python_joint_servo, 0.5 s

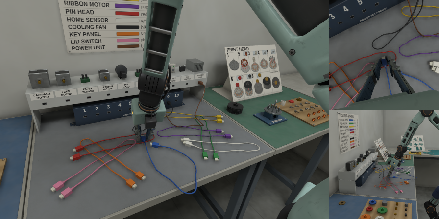R joints -8 43 -14 115 47 1 -24, 567 -72 827, 37 -16 -91, -38 -92 0, 25. Torso joints 371. Base. Camera 86 258 1263, 66 -58 -49, -63 -77 6
arm.servo_j([-0.144, 0.745, -0.247, 2.012, 0.816, 0.015, -0.427])
arm.gripper.move(0.025)
torso.move(0.371)
base.move(0.000, 0.000, 0.000)

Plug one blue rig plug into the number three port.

arm.servo_j([-0.138, 0.735, -0.234, 2.030, 0.815, 0.001, -0.427])
arm.gripper.move(0.000)
